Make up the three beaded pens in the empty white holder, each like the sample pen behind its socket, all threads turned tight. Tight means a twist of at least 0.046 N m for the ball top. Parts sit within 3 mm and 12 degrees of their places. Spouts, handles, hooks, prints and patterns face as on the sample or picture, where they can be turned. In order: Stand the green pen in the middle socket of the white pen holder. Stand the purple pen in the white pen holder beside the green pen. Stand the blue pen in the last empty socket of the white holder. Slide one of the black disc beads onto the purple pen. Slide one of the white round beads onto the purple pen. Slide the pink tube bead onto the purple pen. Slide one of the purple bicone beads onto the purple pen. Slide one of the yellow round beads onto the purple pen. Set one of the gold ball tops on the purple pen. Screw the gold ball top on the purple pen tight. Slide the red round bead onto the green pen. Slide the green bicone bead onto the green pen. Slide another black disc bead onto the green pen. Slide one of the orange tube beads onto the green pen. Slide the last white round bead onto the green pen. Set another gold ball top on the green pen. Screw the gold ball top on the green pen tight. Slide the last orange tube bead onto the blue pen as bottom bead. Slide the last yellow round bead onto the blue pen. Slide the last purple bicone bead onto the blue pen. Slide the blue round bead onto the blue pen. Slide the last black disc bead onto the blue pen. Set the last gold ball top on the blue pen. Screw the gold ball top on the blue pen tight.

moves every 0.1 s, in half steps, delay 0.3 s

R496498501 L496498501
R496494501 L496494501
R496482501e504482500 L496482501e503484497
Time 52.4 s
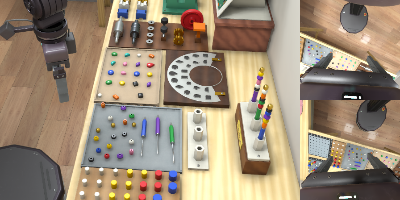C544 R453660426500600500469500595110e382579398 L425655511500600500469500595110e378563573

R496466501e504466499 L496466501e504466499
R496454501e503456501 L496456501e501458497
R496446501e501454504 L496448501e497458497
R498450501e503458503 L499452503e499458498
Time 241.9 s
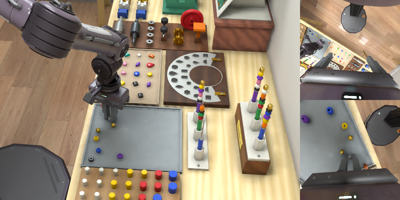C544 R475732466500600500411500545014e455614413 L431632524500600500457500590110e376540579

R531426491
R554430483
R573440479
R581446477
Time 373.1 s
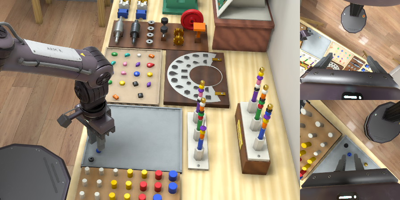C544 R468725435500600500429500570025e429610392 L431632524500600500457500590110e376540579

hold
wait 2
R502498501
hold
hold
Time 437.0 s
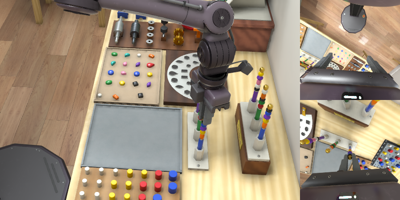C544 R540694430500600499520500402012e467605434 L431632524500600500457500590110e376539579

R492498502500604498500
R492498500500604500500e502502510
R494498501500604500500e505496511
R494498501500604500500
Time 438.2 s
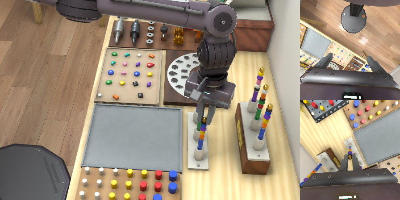C544 R540694430500600500419500559012e467608434 L431632524500600500457500590110e376540579

R492498502500606498500e500504502
R492498502500604500500e501498506 Le505500497
R492498502500604500500e504500509
R493496504498604500500e505506513
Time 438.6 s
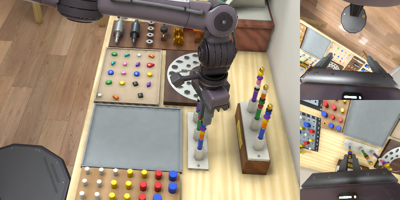C544 R540694430500600500486500599013e467608433 L431632524500600500457500590110e377539579

R495496503500606500500e506512517
R495496503500598498500
R495498503500560498500
R495498503500522500500
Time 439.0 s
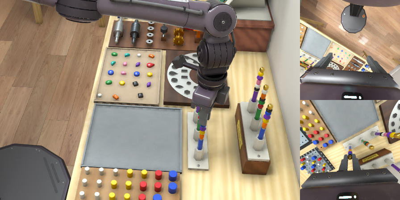C544 R540694430499600499561501579013e468608434 L431632524500600500457500590110e376540579

hold
hold
hold
hold
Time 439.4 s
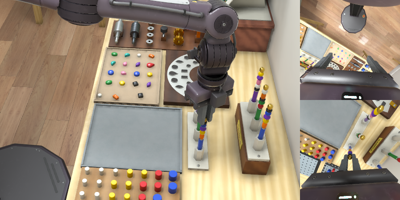C544 R540694430499600499586501551012e468609435 L431632524500600500457500590110e376539579

R492498500501484498500
R492498500501470498513
R494498499500480500500
R494498499500494500500
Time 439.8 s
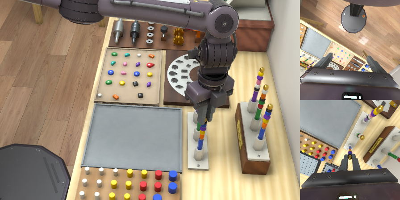C544 R540694430500600499583501556012e467609433 L431632524500600500457500590110e376539579

hold
hold
hold
R494494501
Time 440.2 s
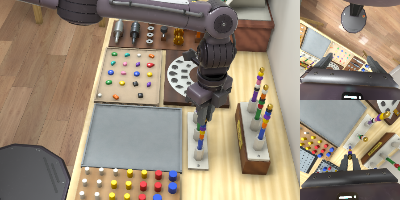C544 R540694430500600500577500563026e467608433 L431632524500600500457500590110e376539579

R494482501
R490468500
R467458491
R442454481e457472420
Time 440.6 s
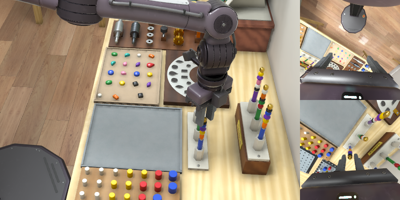C544 R540692430500600500578500563025e467608433 L431632524500600500457500590110e376539579

R425462470e444472410
R414476467e437482416
R419482472e439490430
R431482477e449492450
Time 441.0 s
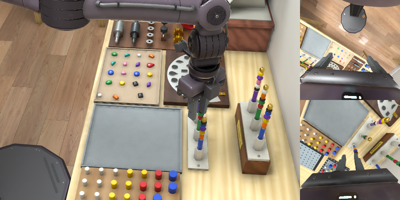C544 R528683424500600500578500563025e458602415 L431632524500600500457500590110e376539579

R442486481e459490464
R456490486e470486478
R472494492e483492488
Re498496499
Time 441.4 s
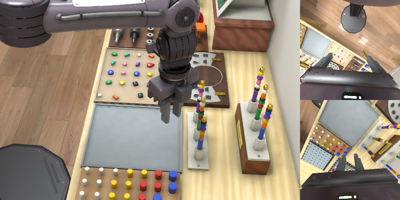C544 R513680419500600500578500563025e444600401 L431632524500600500457500590110e377539579

R494498499
hold
hold
hold
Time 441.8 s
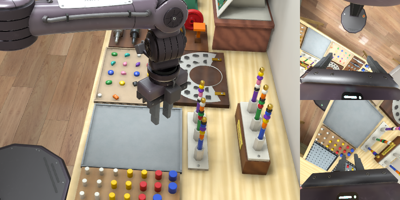C544 R511680418500600500578500563025e441599399 L431632524500600500457500590110e376539579

hold
hold
hold
hold
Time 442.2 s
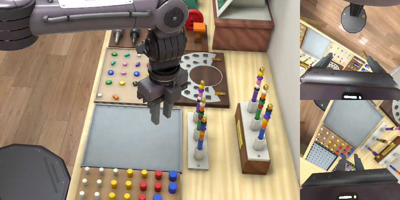C544 R511680418500600500578500563025e441599399 L431632524500600500457500590110e376539579

hold
hold
hold
hold
